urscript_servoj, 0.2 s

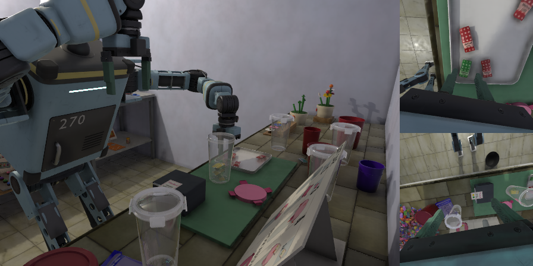R joints 133 24 -67 100 -69 116 -96, 423 -92 367, 0 0 -100, 0 100 0, 110. L joints 114 61 -99 102 86 -79 -64, 498 353 56, 1 0 -100, 97 -26 1, 40. Torso joints 405. Base. Camera 898 -572 450, -47 83 -29, 87 50 2
servoj([2.3128, 0.4105, -1.1684, 1.7379, -1.2068, 2.0181, -1.6789]) # right
rq_move(0) # right
servoj([1.9902, 1.0718, -1.7245, 1.7829, 1.5011, -1.3720, -1.1148]) # left
rq_move(163) # left
set_torso([0.405])
set_base([0.000, 0.000, 0.0000])

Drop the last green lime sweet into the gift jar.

servoj([1.9687, 1.0831, -1.7286, 1.7684, 1.4899, -1.3502, -1.1464]) # left
rq_move(170) # left
set_base([0.000, 0.000, 0.0001])
